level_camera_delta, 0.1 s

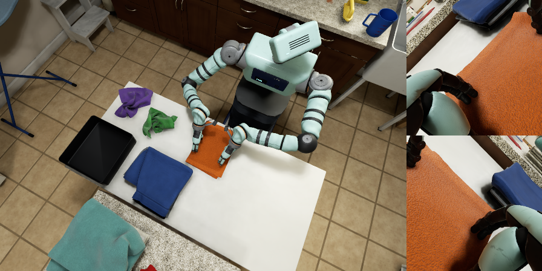R -12 1196 428, 9 99 -6, -38 -2 -92, 64, tips 12 1 105, 18 78 106, 4 77 105. L 121 1195 358, -10 99 3, 51 2 86, 64, tips 12 -1 104, 18 -77 106, 3 -78 105. Base. Camera 2014, 1 93 37, 100 -1 0

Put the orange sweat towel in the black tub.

R500504501500500500493t501508500i500495500m500497500 L500502501500500500501t500500500i500501500m500501500 B500500500
